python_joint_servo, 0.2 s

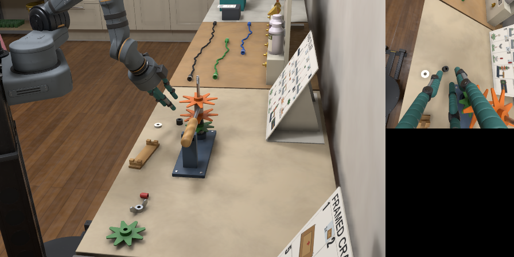R joints -62 116 48 121 75 42 -80, 478 -38 105, 54 26 -80, 74 31 59, 39. Torso joints 823. Base. Camera 43 -1511 792, 29 84 -46, 94 -35 -4
arm.servo_j([-1.086, 2.021, 0.842, 2.115, 1.313, 0.727, -1.402])
arm.gripper.move(0.039)
torso.move(0.823)
base.move(0.000, 0.000, 0.000)

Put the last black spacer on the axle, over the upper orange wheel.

arm.servo_j([-1.178, 2.125, 1.031, 2.021, 1.379, 0.887, -1.662])
